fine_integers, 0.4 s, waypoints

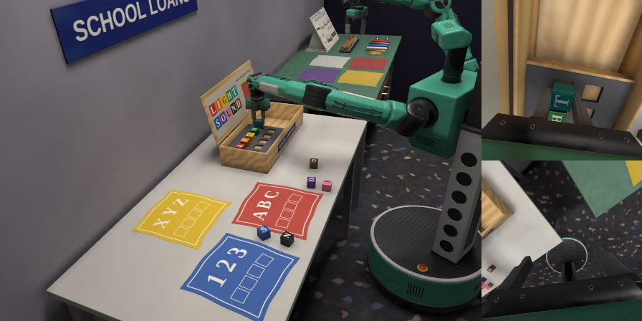R 577 -31 432, 0 0 -100, 0 -100 0, 110. L 691 533 107, 0 0 -100, -89 -45 0, 34. Base. Camera -660 1674 961, 69 -51 -52, -63 -77 -7
57711,-3091,43189,31401,5,-39,11000,69099,53268,10666,26726,-16502,-55,3399,0,0,0

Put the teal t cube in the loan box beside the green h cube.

57696,-3077,43195,31411,4,-19,11000,69040,53372,8606,26729,-16495,-58,2612,0,-16,-2
